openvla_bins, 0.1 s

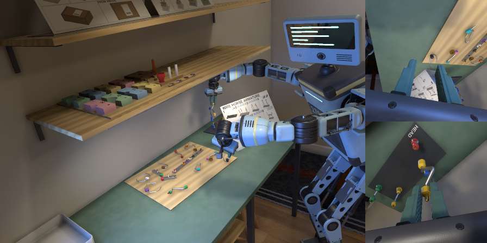R 214 -130 1959, 3 84 54, -95 19 -24, 15. L 208 153 1344, 15 55 82, -82 -40 42, 32. Base. Camera 916, -12 -91 -40

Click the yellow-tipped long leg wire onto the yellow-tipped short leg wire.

137 121 143 133 132 128 0 128 128 128 128 128 128 74 128 128 128
